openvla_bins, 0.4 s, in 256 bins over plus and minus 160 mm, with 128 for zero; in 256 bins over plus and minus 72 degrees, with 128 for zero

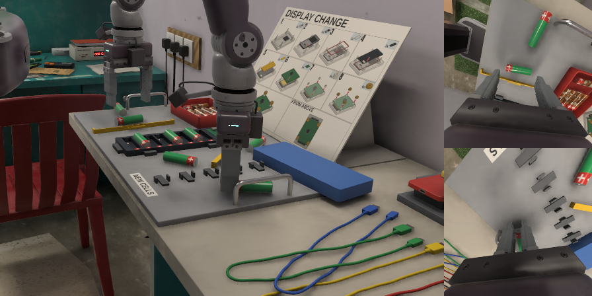R 12 53 847, -5 95 32, 0 -32 95, 17. L -207 -111 1163, -5 94 33, 79 -16 59, 74. Base. Camera 363, 4 -94 -33

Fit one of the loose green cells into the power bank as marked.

119 126 142 129 128 128 24 126 153 139 128 128 128 200 128 128 128
